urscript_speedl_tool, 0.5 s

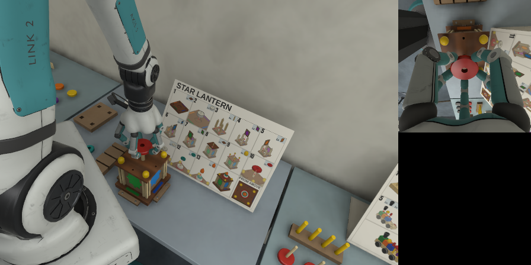R -91 563 494, 0 100 0, 100 0 9, 52, tips 0 -35 146, 33 -11 146, 20 28 146, -19 27 146, -32 -11 146. Base. Camera 755, 9 70 71, 99 -13 0

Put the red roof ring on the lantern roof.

speedl(in_tool([0.000, 0.001, 0.028, 0.00, 0.00, 0.00]), a=5)
rq_move(195)
set_thumb([0.000, 0.000, 0.000])
set_index([0.000, 0.000, 0.000])
set_middle([0.002, -0.003, -0.001])
set_ring([0.000, 0.000, 0.000])
set_little([0.000, 0.000, 0.000])
set_base([0.000, 0.000, 0.000])
